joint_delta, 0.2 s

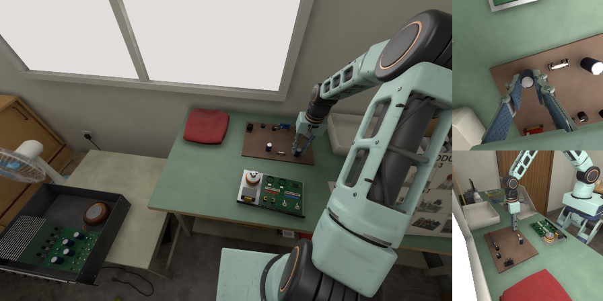R joints 24 45 16 95 -17 42 6, 547 -111 54, 0 0 -100, 9 100 0, 23. Torso joints 366. Base. Camera -5 143 697, 62 7 -78, 11 -99 0

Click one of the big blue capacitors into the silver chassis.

R496475496505517516528489 B500500500
